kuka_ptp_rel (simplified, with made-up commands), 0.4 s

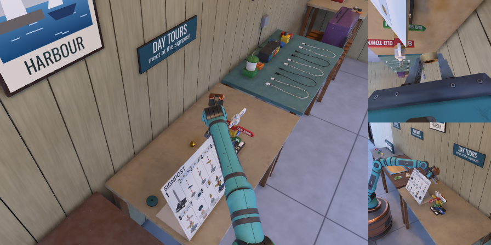R joints 45 22 68 -16 47 23, 718 -713 279, 34 -62 -71, 88 48 0, 34. Base. Camera 249 167 1203, 43 -58 -70, -79 -61 2

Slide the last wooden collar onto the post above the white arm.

PTP_REL {A1 6.40, A2 3.06, A3 -4.75, A4 7.90, A5 -1.61, A6 -11.28}
GRIP(24.7)
